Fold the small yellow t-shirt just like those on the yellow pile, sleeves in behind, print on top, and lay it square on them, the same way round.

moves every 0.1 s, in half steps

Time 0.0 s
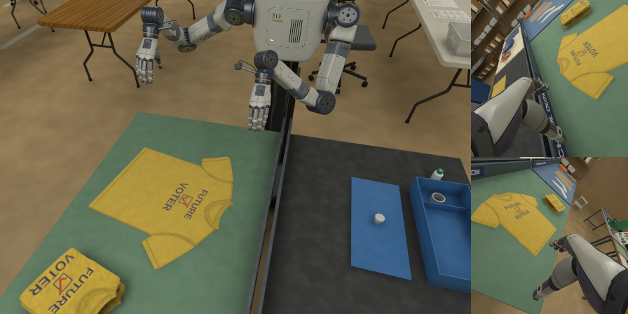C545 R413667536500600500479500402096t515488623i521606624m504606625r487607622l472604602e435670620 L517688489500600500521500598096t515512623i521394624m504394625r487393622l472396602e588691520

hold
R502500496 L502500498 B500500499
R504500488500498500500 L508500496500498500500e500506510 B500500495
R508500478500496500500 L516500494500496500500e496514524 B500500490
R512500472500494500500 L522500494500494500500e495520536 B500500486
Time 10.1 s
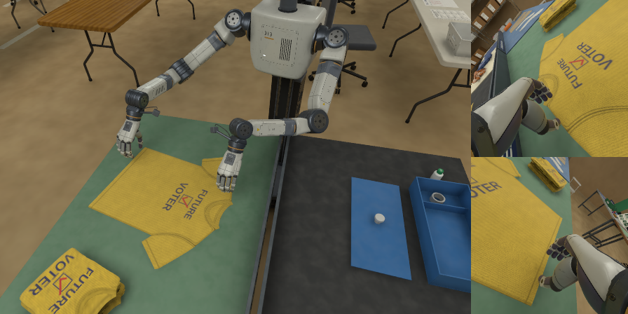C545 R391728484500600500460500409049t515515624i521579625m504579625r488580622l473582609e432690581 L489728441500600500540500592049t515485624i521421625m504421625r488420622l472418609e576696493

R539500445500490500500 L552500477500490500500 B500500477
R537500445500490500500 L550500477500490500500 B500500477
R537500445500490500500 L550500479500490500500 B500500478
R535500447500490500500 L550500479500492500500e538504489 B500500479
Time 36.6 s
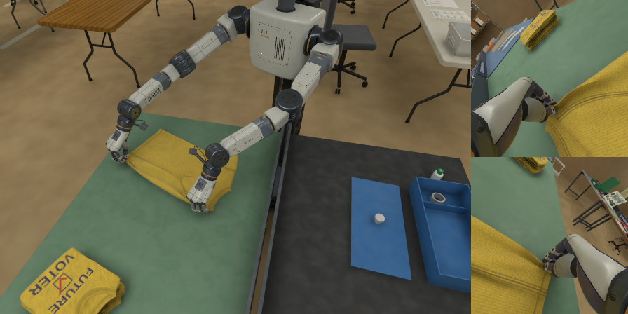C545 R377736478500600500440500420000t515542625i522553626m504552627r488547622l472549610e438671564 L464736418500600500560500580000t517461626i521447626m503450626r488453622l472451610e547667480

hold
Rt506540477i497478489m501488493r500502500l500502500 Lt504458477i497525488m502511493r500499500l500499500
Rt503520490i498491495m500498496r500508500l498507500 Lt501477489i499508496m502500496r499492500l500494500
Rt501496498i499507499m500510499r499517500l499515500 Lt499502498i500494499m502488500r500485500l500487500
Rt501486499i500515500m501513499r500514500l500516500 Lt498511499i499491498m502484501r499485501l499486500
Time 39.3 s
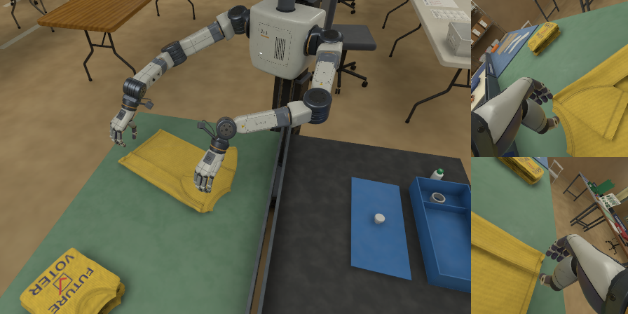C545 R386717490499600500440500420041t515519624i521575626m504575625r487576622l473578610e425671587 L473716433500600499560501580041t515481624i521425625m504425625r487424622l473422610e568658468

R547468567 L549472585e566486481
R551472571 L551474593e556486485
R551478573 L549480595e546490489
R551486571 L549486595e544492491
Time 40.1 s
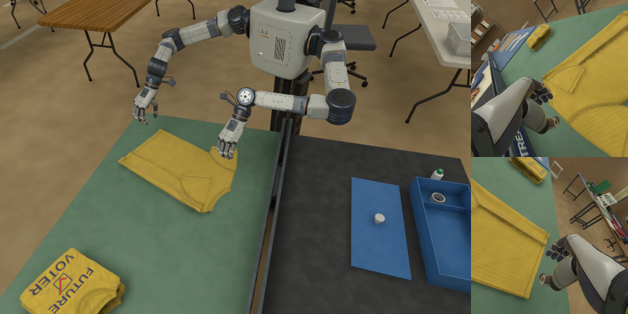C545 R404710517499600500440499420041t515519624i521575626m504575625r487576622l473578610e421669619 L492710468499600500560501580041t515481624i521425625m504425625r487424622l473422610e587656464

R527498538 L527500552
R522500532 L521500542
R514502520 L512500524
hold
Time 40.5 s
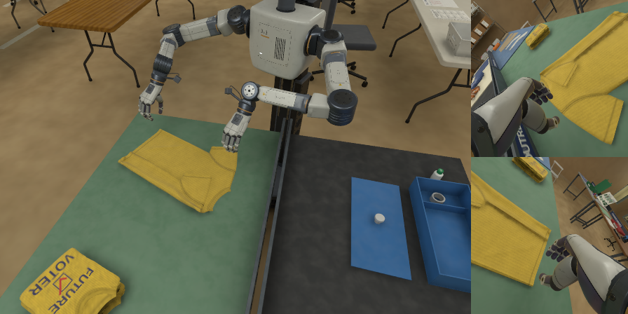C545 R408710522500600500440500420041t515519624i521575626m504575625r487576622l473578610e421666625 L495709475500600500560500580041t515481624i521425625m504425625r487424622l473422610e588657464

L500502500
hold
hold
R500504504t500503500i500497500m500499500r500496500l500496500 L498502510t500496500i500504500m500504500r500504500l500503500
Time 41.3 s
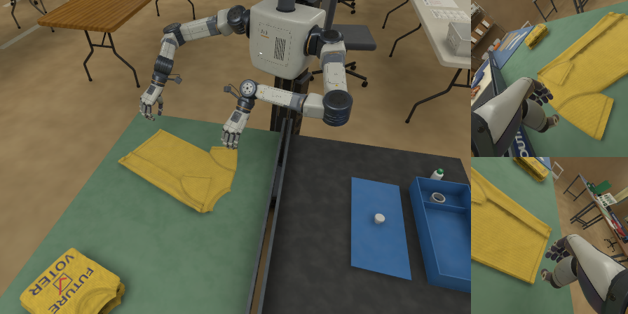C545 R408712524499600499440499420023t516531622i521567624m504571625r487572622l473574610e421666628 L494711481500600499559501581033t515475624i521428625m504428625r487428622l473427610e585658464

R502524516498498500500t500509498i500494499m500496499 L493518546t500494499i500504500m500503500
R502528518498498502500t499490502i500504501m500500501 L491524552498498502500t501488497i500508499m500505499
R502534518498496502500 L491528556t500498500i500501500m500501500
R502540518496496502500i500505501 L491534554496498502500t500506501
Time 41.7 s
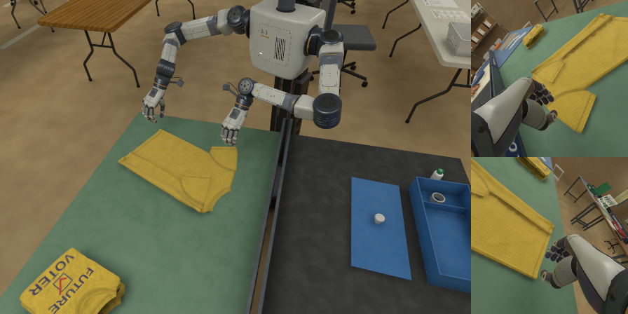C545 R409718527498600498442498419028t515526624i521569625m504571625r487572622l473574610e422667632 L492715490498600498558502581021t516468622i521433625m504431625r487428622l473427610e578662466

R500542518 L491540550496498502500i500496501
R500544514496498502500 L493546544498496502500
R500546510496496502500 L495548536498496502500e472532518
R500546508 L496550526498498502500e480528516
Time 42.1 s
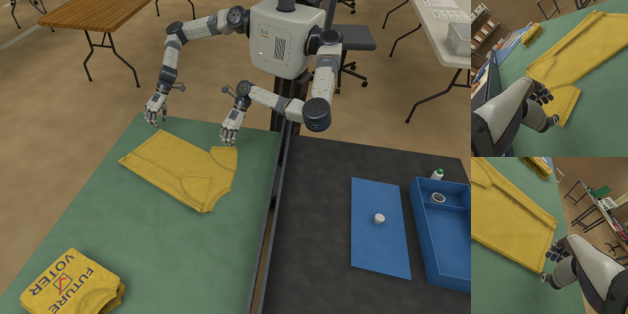C545 R409728530497600495444494417033t515523624i521571625m504571625r487572622l473574610e423668635 L491725500497600496556505583033t515477624i521429626m504429625r487428622l473427610e571669470

R500542506498498502500 L498548518496498502500e486526514
R502540502 L498542510e492524512
R502536500 L500538504e498520508
R500528500 L500534500e502516506
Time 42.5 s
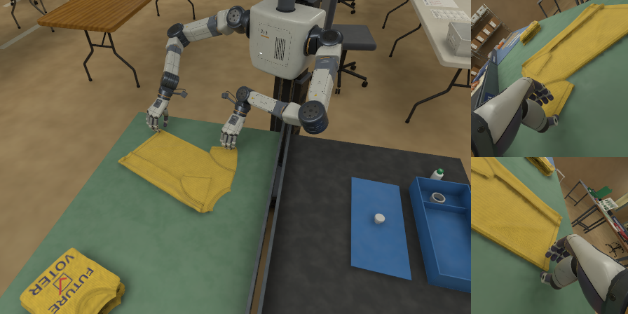C545 R409735531496600495445493417033t515523624i521571625m504571625r487572622l473574610e424671635 L490733502496600494556507583033t515477624i521429626m504429625r487428622l473427610e569674472

R500522500 L500532500e502514506
R500520500 L500528500e502512506
R500518500 L500522500e500510504
L500512500
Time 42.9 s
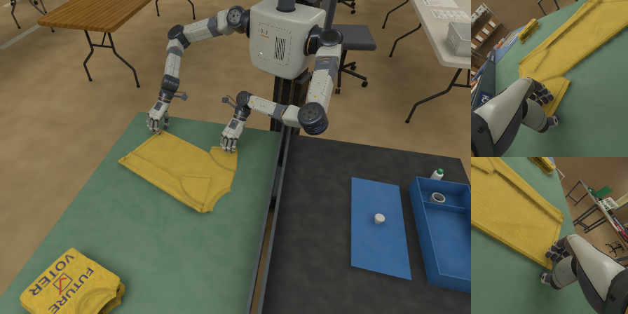C545 R409739531496600494444493417033t515522624i521571625m504571625r487572622l473574610e425673635 L490739502496600494556507583033t515477624i521429626m504429625r487428622l473427610e570677473

hold
hold
R498506498t500505500i500495500m500495500r500495500l500497500 L500504498t500497501i500506500m500504500r500506500l500504500
L498504496
R498506496i500494500m500495500r500495500l500496500 L498504494t500496500i500506499m500505500r500506500l500504500
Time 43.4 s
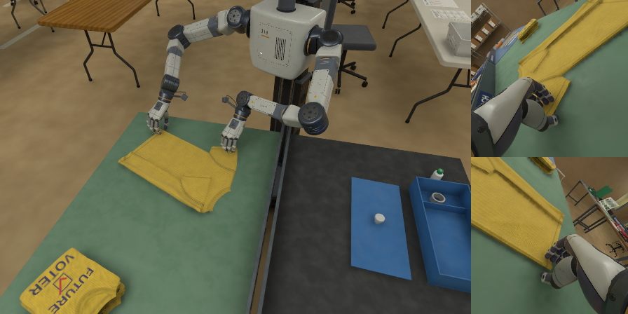C545 R409739531496600495444493417028t515524624i521567626m504567625r487568622l473572610e425673635 L490739502496600495556507583029t515476625i521433626m504432625r487433622l473430610e570677473

R498506494502500500500t500505500i500494500m500495500r500495500l500495500 L496506492502498498500t500494500i500506500m500505500r500506500l500505500
R496506494502500498500t500505500i500494500m500495500r500495500l500495500 L496506492i500505500m500505500r500506500l500505500
R496506494i500494500m500494500r500495500l500494500 L496504492i500504500m500505500r500506500l500506500
R496506496t501505500i500494500m500494500r500495500l500494499 Lt500493500i500506500m500505500r500506500l500506500
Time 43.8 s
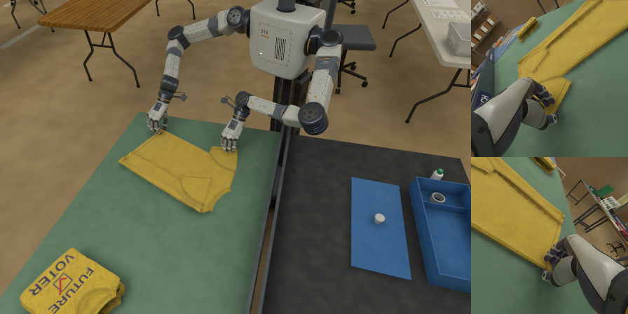C545 R408739530497600495444494417018t514528625i521561626m504562626r487562622l473566610e425673634 L490739501497600496555505583020t515474625i521439625m504438625r487440622l472435610e570677473

R498506496502500500500t501505500i500494500m500494500r500495500l500494499 L496504494500500500500t500493499m500505500r500506500l500506500
R498506496t501506500i500493500m500494500r500494500l500494500 L496504494502500498500t500493499i500505500m500505500r500506499l500506500
R498506494502500498500t500506500i500493500m500494500r500494500 L496504492t500493499i500506500m500505500r500506499l500506500
R498504496502500498500t500506500i500493499m500494500r500494500l500495500 Lt500495500i500506500m500505500r500506500l500506500
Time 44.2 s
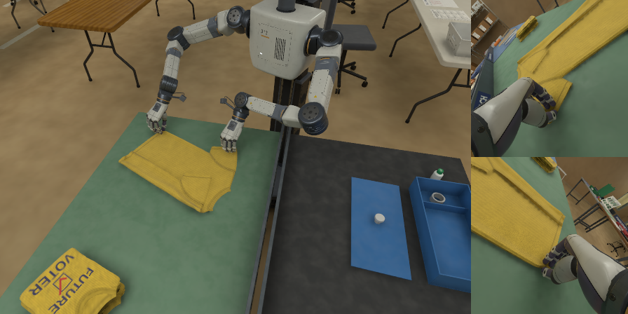C545 R408739529498600496444495417004t515534625i521552626m504553626r487555622l472558609e425674632 L489739500498600497555504583005t515466624i521447626m504445625r487448621l472444610e570676473

R498504498t500506500i500494499m500494500r500494500l500494500 L498502496t500496500i500506499m500505500r500505500l500506499
R498504498502500500500t500506500i500495499m500494500r500494500l500494500 L498502496502500498500t500496500i500506498m500505500r500505500l500506499
R498504498502500498500t500507500r500495500l500495500 L498502496t500495500m500505500
R500506498t500509499l500495500 Lt500494500i500503499m500505500
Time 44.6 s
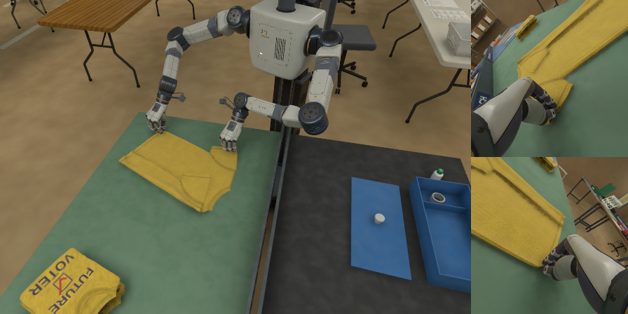C545 R408739528498600497445496417000t515536626i522549625m504548626r487548622l472551609e424674632 L489739499498600497555503583000t515463625i521450625m504450625r487453622l472451609e570676473

R500506500t501513496i499494498m501496498 Lt500493500m500504500
R500506502502500500500t503529488i498486494m501492496 Li500501500m500501500
R500506500t506543477i496478489m501488493 Lt502480492i499510496m501505497
Rt507547472i497475486m501487492 Lt504465482i497519491m501510494
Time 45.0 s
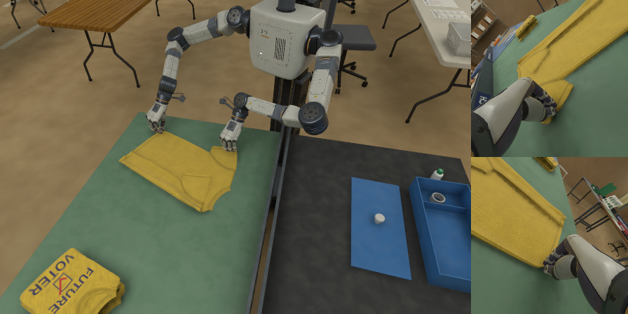C545 R408739528498600497445497417000t513538626i519549625m504547626r487547622l472549610e424674631 L489739499498600497555503583000t515461626i522449626m504451626r487454622l472451609e570676473

Rt508546473 Lt506455473i496525487m501513493
Ri497476487 Lt507458474
hold
R500502502502500498500i496476487 L500494498
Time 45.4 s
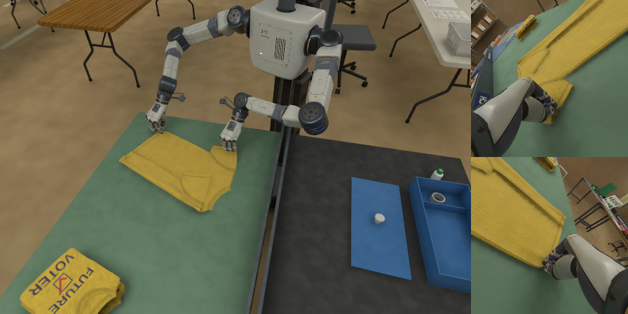C545 R408739528498600497445497417000t514540625i521548625m505548626r487547622l472548609e424674631 L489739500498600497555503583000t514458624i522450625m505452625r487454622l472451609e570676473

R500498500 L498486498502500498500
R498496500504500498500 L498480496
R498492498504500498500 L496478496502500500500
R498490498504500496500 L496476496504500498500
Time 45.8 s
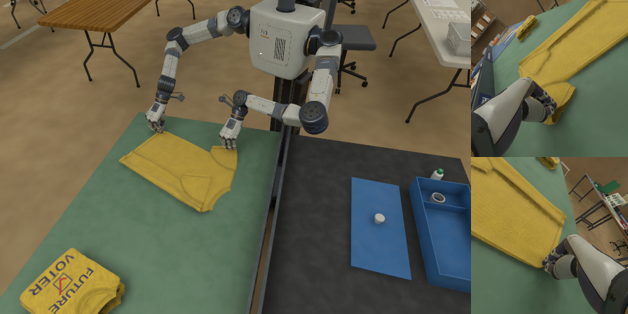C545 R408738528500600500445500417000t514541625i522548625m505548626r487547622l472548609e424673630 L488735499499600499555501583000t514457624i522450626m505452625r487454622l472451609e570674472

R498488496504500496500 L496472494e498478492
R498488496506500496500 L494470490502500498500
R498486496506500496500 L492466488502500498500
R496486494506500498500 L490464486504500498500
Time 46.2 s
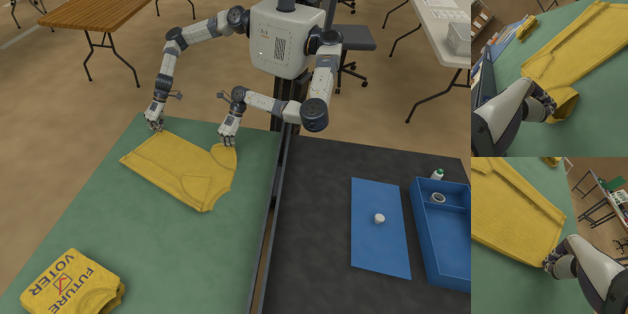C545 R407735527502600503445504417000t514541625i522548625m505548626r487547622l472548609e423672628 L487729497501600501555499583000t514457624i522450626m505452625r487454622l472451609e569670471

R494486492504500498500 L488462480
R492486488504500496500 L482460472
R492484488506500496500 L477460464502500498500
R490484484506500496500 L471458458e492464492
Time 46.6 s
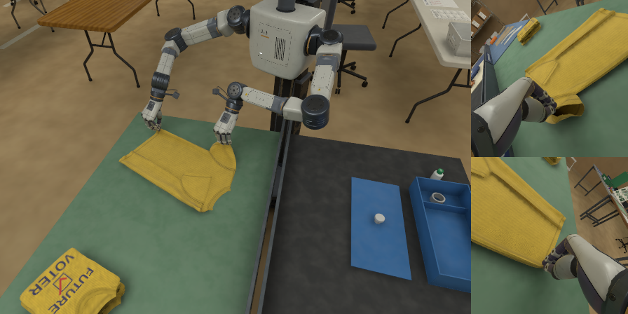C545 R406732526505600507445508417000t514541625i522548625m505548626r487547622l472548609e423672625 L484721492501600502555497583000t514457624i522450626m505452625r487454622l472451609e569666469

R488484482506500496500 L467460452502500498500
R486486480506500496500 L461464445502500500500
R484488478508500496500 L459472439502500500500
R484490474508500496500 L455478433502500498500
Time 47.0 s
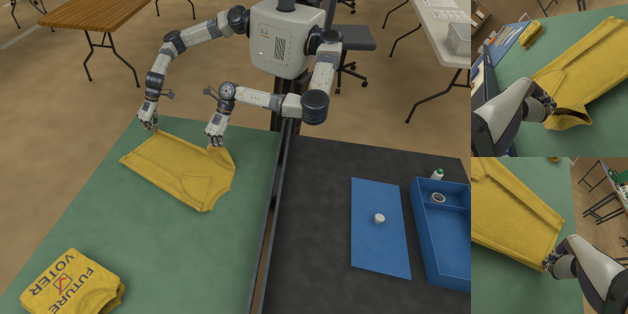C545 R403729521508599512445515418000t514541625i522548625m505548626r487547622l472548609e422672619 L476713480503600504555495583000t514457624i522450626m505452625r487454622l472451609e567660468

R484494474508500496500 L453486429502500498500
R482496474506500496500 L449494429502500500500e470488508
R482500474508500496500 L451504429502500500500e468492510
R482502474508500496500 L453510433502500500500m501513493e468494512
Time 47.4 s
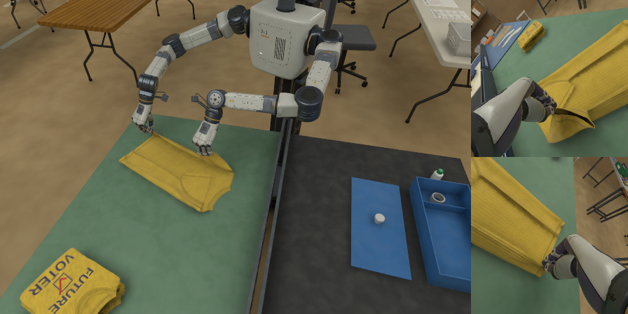C545 R400728517511598517446520418000t514541624i522548625m505548626r487547622l472548609e422673610 L467712467504600506555493583000t514457624i522450626m505452625r487454622l472451609e561658470

R486504476506500496500 L457516435
R486506478506500496500 L461524441502500500500
R488508482506500496500 L467530450t507459475
R490508484506502496500 L471534458500500498500
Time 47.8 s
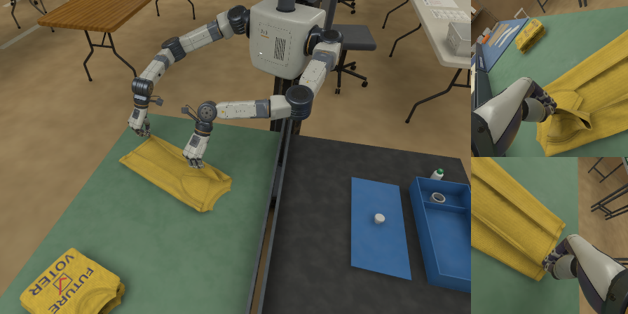C545 R397729512514597521447526419000t514541624i522548625m505548626r487547622l472548609e423673602 L459717455505600508555491583000t514457624i522450626m503453625r487454622l472451609e554659474

R492510486506500498500 L475534464
R494510488504500498500 L480534470500500500500
R494510492504500498500 L486534476502498500500i496525487
R496508494504500498500 L490532484
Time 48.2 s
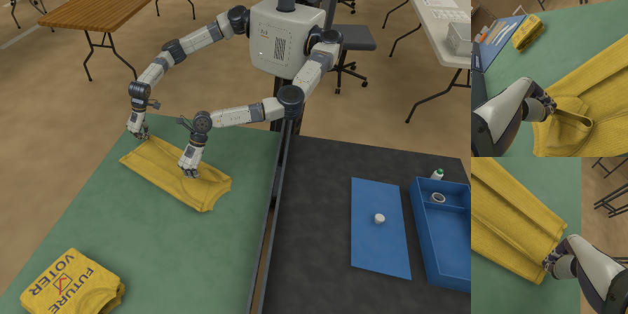C545 R396732510516595525447530421000t514541624i522548625m505548626r487547622l472548609e424673597 L454724448506599509555489583000t513457624i522451625m503453625r487454622l472451609e547662478

R496508496504500498500 L492528490500500500500
R498508498504500498500 L494526492
R498508496 L496522494500500500500
R498506498502500498500 L496520494
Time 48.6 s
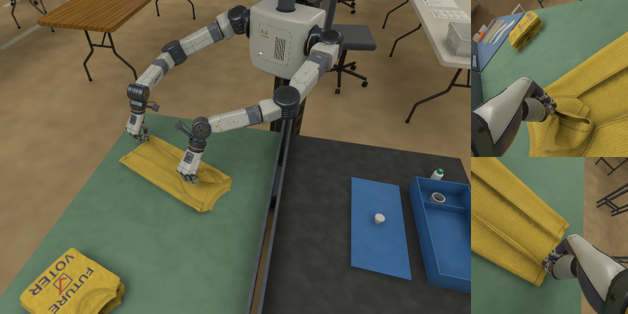C545 R395733509518595527448532421000t514542624i522548625m505548626r487547622l472548609e424674594 L453729446506599510555489583000t513456624i521451625m503453625r487454622l472451609e544664481

R498506498502500498500 L498520496
R500506500502500498500 L498518498
R500504498 L498516500
R500502500502500500500 L498508500500500500500
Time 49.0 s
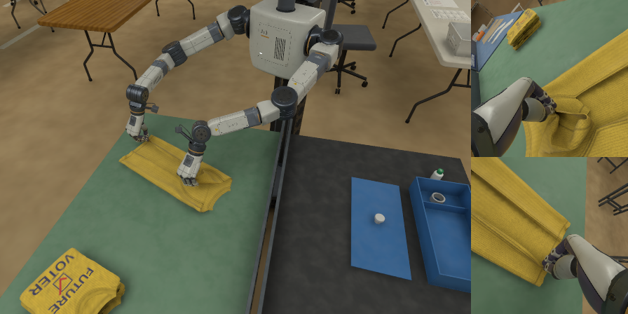C545 R395734509519594528448534422000t514542624i522548625m505548626r487547622l472548609e425674593 L453733446506599510555489583000t513456624i521451625m503453625r487454622l472451609e543666483

Re498492498
R500500500
hold
hold
R500502498 L500498496500504500500
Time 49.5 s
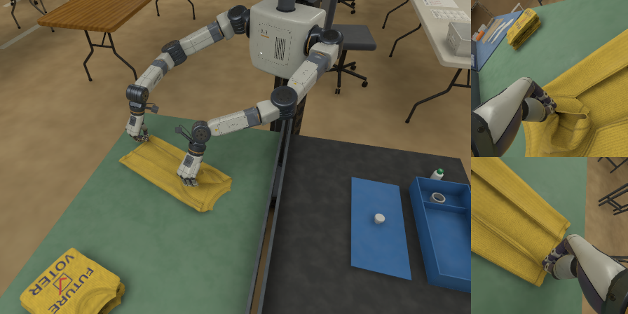C545 R395734509519594529448534422000t514542624i522548625m505548626r487547622l472548609e425673592 L453733446506599510555489583000t513456624i521451625m503453625r487454622l472451609e543666483

R498502498502500498500 L498498494500508500500
R498502496 L498496492500514500500
R498500494502500498500 L496494492498518502500
R496502494504500498500 L496494490498522502500
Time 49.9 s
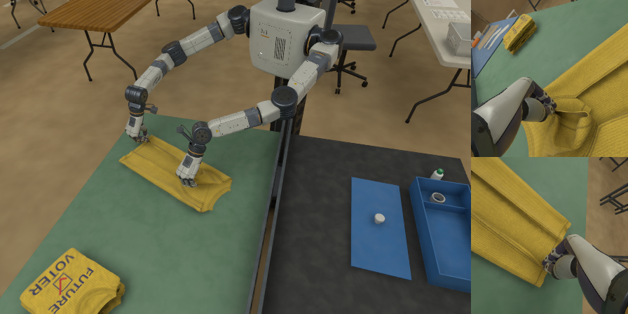C545 R395734509520593530448536422000t514542624i522548625m505549626r487547622l472548609e425673591 L452732445507599509561489579000t513456624i521451625m503453626r487454622l472451609e543666483

R496502494504500498500 L494496490498528502500
R496504492504500496500 L492498488498532502500
R494504492506500496500 L492498488496534504500
R494504490506500496500 L494502488496532504500
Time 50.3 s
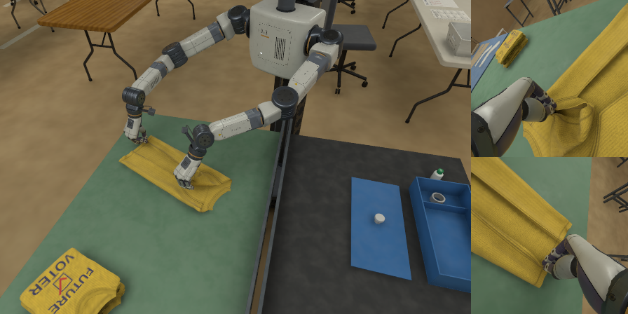C545 R394735507522592532449539423000t514542624i522548625m505549626r487547622l472548609e426672586 L451731442507600506575491565000t513456624i521451625m503452626r487454622l472451609e543666483

R496504490504500498500 L496506490498530504500
R496502492504500498500 L494508494498526504500
R496502496 L496508494498522504500
R498502496502500500500 L498506496498516502500
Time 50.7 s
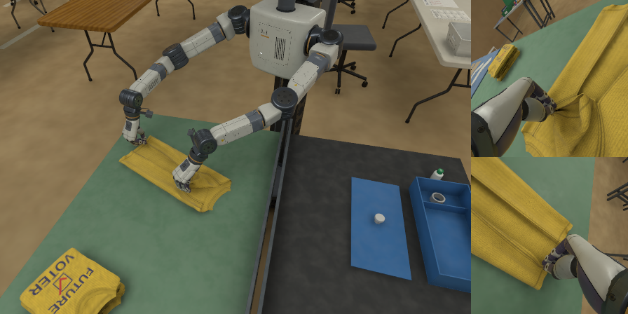C545 R393736506524590535450543425000t514542624i522548625m505549626r487547622l472548609e428671581 L450733440505600503588494547000t513456624i521451625m503452626r487454622l472451609e542668484

R498502498502500500500 L498504498500512502500
L498504500
hold
R500500500
